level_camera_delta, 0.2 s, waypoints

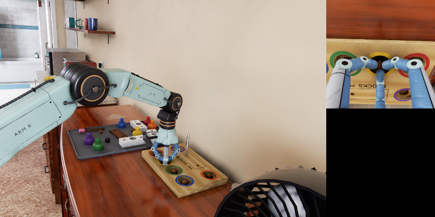R 38 496 875, 0 100 0, 1 0 100, 12, tips 0 -16 132, 11 6 132, -12 6 132. Base. Camera 1480, 2 30 95, 100 -6 0

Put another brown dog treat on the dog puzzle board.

R500500500500500500501t500499500i501501500m499501500 B500500500
